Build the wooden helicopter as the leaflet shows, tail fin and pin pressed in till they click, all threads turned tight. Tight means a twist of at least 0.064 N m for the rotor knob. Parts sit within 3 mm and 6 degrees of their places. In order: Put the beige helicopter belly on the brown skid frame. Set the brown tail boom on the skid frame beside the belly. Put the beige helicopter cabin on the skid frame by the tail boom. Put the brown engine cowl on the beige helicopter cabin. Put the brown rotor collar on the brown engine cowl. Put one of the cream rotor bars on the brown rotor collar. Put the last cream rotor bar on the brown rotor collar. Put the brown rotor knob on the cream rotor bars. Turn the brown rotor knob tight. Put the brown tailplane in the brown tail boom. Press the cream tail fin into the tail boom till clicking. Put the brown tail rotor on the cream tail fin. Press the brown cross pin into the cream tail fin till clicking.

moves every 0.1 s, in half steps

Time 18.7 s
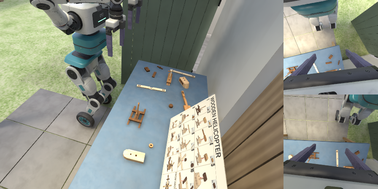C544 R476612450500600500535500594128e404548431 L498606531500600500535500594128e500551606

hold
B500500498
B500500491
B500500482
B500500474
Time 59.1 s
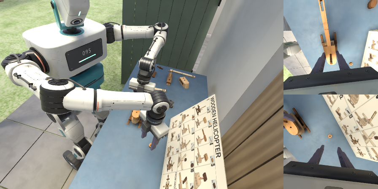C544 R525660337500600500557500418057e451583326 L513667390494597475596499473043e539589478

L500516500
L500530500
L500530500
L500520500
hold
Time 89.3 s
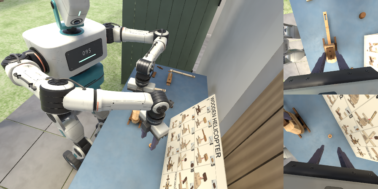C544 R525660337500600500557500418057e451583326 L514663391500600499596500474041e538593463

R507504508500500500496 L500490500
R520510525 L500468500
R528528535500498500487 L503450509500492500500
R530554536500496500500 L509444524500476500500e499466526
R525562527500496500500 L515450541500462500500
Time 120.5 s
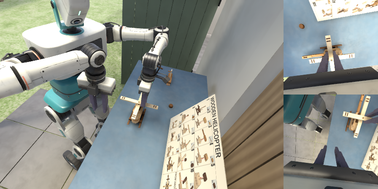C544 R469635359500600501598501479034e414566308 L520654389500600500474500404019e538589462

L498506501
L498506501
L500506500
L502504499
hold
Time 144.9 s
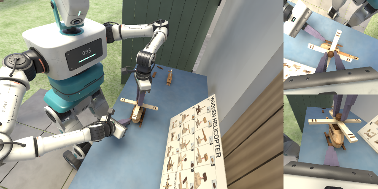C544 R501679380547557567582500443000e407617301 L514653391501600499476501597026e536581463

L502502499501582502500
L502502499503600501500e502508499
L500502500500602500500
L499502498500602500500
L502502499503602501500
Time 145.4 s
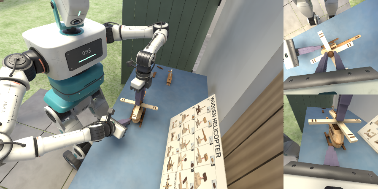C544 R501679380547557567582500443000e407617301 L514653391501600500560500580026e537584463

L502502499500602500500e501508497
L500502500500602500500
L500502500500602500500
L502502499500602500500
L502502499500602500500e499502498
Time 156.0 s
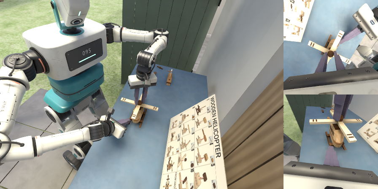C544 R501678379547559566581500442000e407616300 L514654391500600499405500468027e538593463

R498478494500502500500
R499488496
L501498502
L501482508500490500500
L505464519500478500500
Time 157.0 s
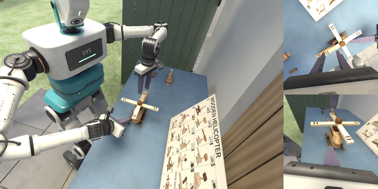C544 R501676379548559566581500441000e405614300 L519646409501600499439499421048e538589480

L517500558500440500504
L516500556501440502500
L516502554503438501504e487496558
L515504552502438499500
L514504550500440500504
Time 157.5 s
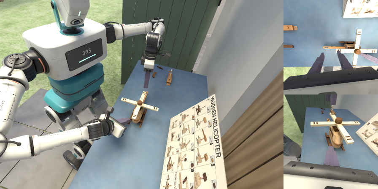C544 R501676379548559566581500441000e405614300 L524646424501600499493499400060e535589497

L514504550500440500500
L514506550500440500503
L516506548500440500500
L516506548501438502504
L514506548501438502500
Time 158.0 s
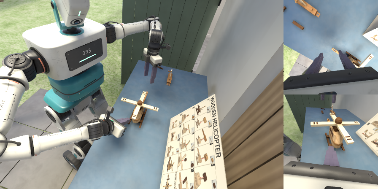C544 R501676379548559566581500441000e405614300 L528648438501600499550498414067e529592512

L514508548502440499504
L514508548502440499500
L513508546500440500504
L515508546500440500500
L515508546500440500503
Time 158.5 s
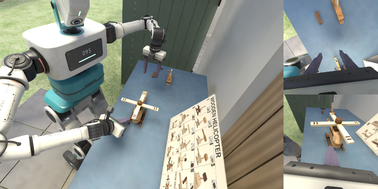C544 R501676379548559566581500441000e405614300 L532650451502600499590498456078e521595524

L514510548500438500500
L514512548500438500504
L516512548500440500500
L516512548500440500504
L514512550501440502500
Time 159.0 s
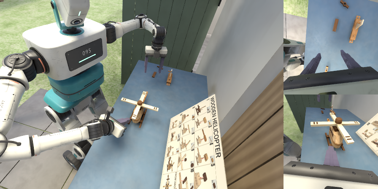C544 R501676379548559566581500441000e405614300 L536653465501600499599499514086e511598534

L514514550501440502505
L515516552500440500500
Re500498500 L515518552500440500503e460512525
L516520554500440500500
R500500500 L518522555500440500500
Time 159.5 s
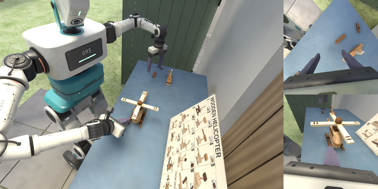C544 R501676379548559566581500441000e406614300 L540657478501600499579499562094e500600542

L518526560500438500500
L519532561500440500500
L519542561500444500500
L517550558500452500500
L511546541500472500500e477504508
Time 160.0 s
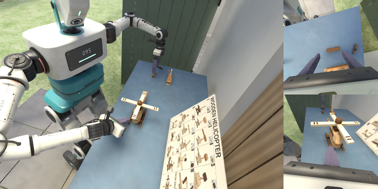C544 R501676379548559566581500441000e406614300 L545669496500600499532500595094e490601547

L506538521e489506504
L503520508
L503506501502500499500
hold
hold
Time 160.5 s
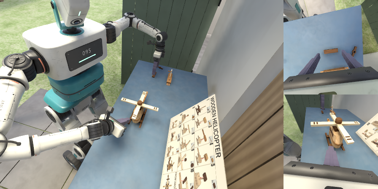C544 R501676379548559566581500441000e405614300 L546673497501600500531500595094e489602547

hold
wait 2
L500516500
L499532503
L499538503
L500534500
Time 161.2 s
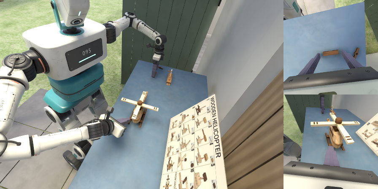C544 R501676379548559566581500441000e406614300 L545679498501600500531500595094e489601547

L500528500498500501500
L500522500
L500512500
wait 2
L501500502500500500460
L500500500500500500460
L500500500500500500460
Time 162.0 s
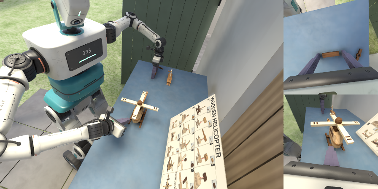C544 R501676379548559566581500441000e406614300 L546683498500600499531501595094e490601546

hold
hold
L500500500500500500460
L500500500500500500490
L500500500500500500490
L500500500500500500490
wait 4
L499476498500506500500
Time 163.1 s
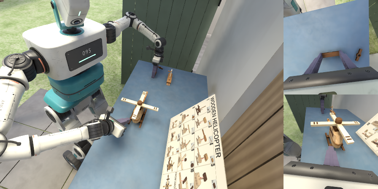C544 R501676379548559566581500441000e406614300 L546683498500600499531501595071e490601546

L497450492500514500500
L491432471500526500500e504506499
L486424450500540500500e524506489
L481430430501550502500e541500483
L476444417501556502500
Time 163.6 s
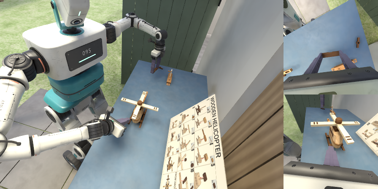C544 R501676379548559566581500441000e406614300 L543666487500600499558500582071e493601545

L476458411500558500500
L475468409500560500500
L474474407500560500500
L473480405498560501500
L473484405498560501500
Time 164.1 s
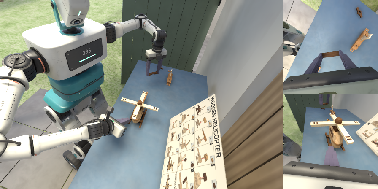C544 R501676379548559566581500441000e406614300 L536657465501600500591499542071e512598533

L473488403498560501500
L472494402498558501500e565480423
L471498400498554501500e562480413
L471504398498548501500e556482404
L472512402498542501500
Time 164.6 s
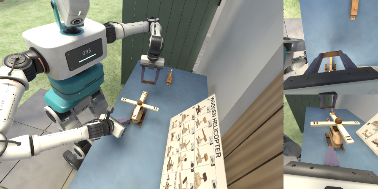C544 R501676379548559566581500441000e406614300 L527655434500600500599500484071e531593509

L479522420497526499500
L485532444497510499500
L491538465
L494542477
L494538485500500500500
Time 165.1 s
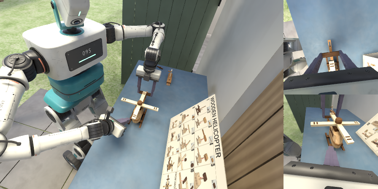C544 R501676379548559566581500441000e406614300 L523663420500600499596500471071e536595494

L496532489
L500518494
L501506497
hold
hold
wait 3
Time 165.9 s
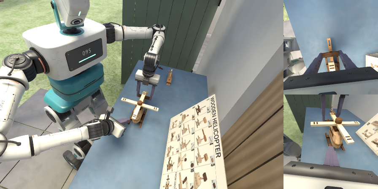C544 R501676379548559566581500441000e405614300 L523669418500600499596500471071e537597492

L497504499511500496500
L497508499521500494500
L499508498518502496500
L500508500
L500506500502500499500
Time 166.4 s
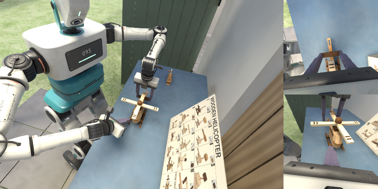C544 R501676378548559566581500441000e406614300 L522670417503599510596500471071e539597483

L499502498
L499500496497500497500
L499500498491500493500
L500504500485502488500
L500506500482502485500
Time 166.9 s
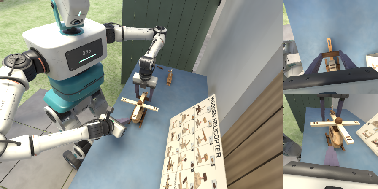C544 R501676379548559566581500441000e405614300 L522671417508600504595493470071e538597486

L501504502487500488500
L503504501
L504504499500502500500
L504502499
L504500499501502502500
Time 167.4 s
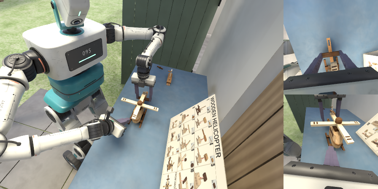C544 R501676379548559566581500441000e405614300 L523672417514599498595487470071e538598489

L504500499501500504500
L502502499501500508500
L500502500501500515500e498494507
L500502500500500517500
L500504500499500515500
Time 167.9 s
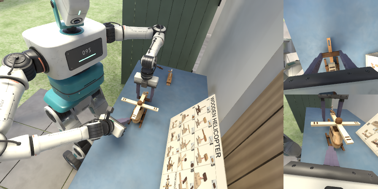C544 R501676379548559566581500441000e406614300 L523672417503600499595497470071e537597490

hold
L500500500501500502500
hold
hold
hold
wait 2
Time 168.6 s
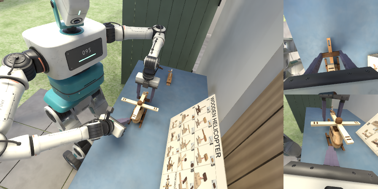C544 R501676379548559566581500441000e406614300 L523673417500600500595500470071e537598491

L498500501500496500500
L494500502500494500514
hold
hold
hold
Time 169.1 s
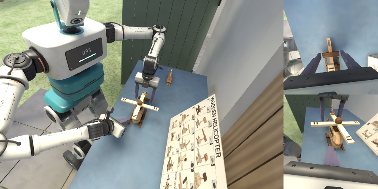C544 R501676379548559566581500441000e406614300 L523673417500600500596500472085e537598491

hold
hold
L501496502
L503478508
L505456513
L504444518
